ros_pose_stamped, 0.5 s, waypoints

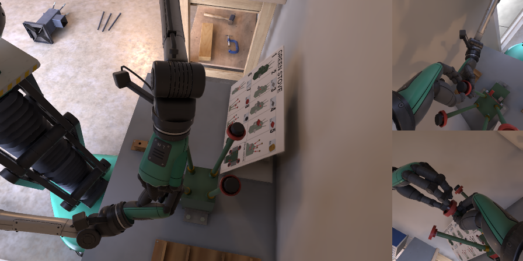R 494 113 346, -8 98 18, 99 6 8, 0, tips 17 47 122, 23 53 125, 6 44 122, -10 43 56, -22 42 51. L 498 88 403, 8 18 -98, -10 98 18, 32, tips 15 -23 124, 24 -70 125, 6 -70 125, -10 -41 65, -22 -40 58. Base. Camera 633 -29 883, -26 42 -87, 84 55 2
right_pose: {position: {x: 0.4936, y: 0.1130, z: 0.3464}, orientation: {x: -0.414, y: -0.487, z: -0.544, w: 0.543}}
right_gripper: {position: 0.0000}
right_thumb: {thumb_x: 0.0167, thumb_y: 0.0473, thumb_z: 0.1217}
right_index: {index_x: 0.0229, index_y: 0.0529, index_z: 0.1250}
right_middle: {middle_x: 0.0061, middle_y: 0.0443, middle_z: 0.1223}
right_ring: {ring_x: -0.0100, ring_y: 0.0434, ring_z: 0.0556}
right_little: {little_x: -0.0218, little_y: 0.0416, little_z: 0.0510}
left_pose: {position: {x: 0.4982, y: 0.0876, z: 0.4034}, orientation: {x: -0.045, y: 0.994, z: 0.091, w: 0.043}}
left_gripper: {position: 0.0316}
left_thumb: {thumb_x: 0.0148, thumb_y: -0.0233, thumb_z: 0.1244}
left_index: {index_x: 0.0241, index_y: -0.0698, index_z: 0.1255}
left_middle: {middle_x: 0.0064, middle_y: -0.0701, middle_z: 0.1254}
left_ring: {ring_x: -0.0100, ring_y: -0.0409, ring_z: 0.0652}
left_little: {little_x: -0.0217, little_y: -0.0398, little_z: 0.0580}
base: {forward: 0.0000, left: 0.0000, turn_left: 0.000}

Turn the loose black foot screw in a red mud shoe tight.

right_pose: {position: {x: 0.4962, y: 0.1037, z: 0.3445}, orientation: {x: -0.417, y: -0.485, z: -0.546, w: 0.542}}
right_thumb: {thumb_x: 0.0213, thumb_y: 0.0809, thumb_z: 0.1004}
right_index: {index_x: 0.0177, index_y: 0.0274, index_z: 0.1108}
right_middle: {middle_x: 0.0043, middle_y: 0.0354, middle_z: 0.1174}
right_ring: {ring_x: -0.0102, ring_y: 0.0437, ring_z: 0.0553}
right_little: {little_x: -0.0211, little_y: 0.0408, little_z: 0.0518}
left_pose: {position: {x: 0.4964, y: 0.0860, z: 0.4047}, orientation: {x: -0.426, y: 0.899, z: 0.071, w: 0.077}}
left_thumb: {thumb_x: 0.0146, thumb_y: -0.0234, thumb_z: 0.1244}
left_index: {index_x: 0.0243, index_y: -0.0702, index_z: 0.1255}
left_middle: {middle_x: 0.0064, middle_y: -0.0702, middle_z: 0.1254}
left_ring: {ring_x: -0.0099, ring_y: -0.0399, ring_z: 0.0658}
left_little: {little_x: -0.0214, little_y: -0.0388, little_z: 0.0593}
base: {forward: 0.0000, left: 0.0001, turn_left: 0.000}
